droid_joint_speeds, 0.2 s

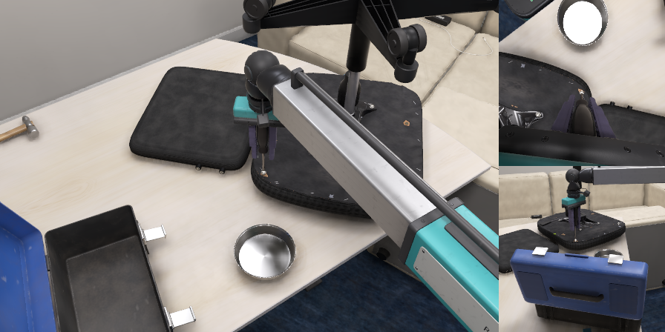R joints 3 88 361 0 -88 39, 930 -39 152, 0 0 -100, 66 75 0, 32. Torso joints 685. Camera 239 413 1070, 56 -33 -76, -54 -84 -3

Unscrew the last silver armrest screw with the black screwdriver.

[0.00, 0.00, 0.000, 0.00, 0.00, 0.00, 1.00, 0.000]
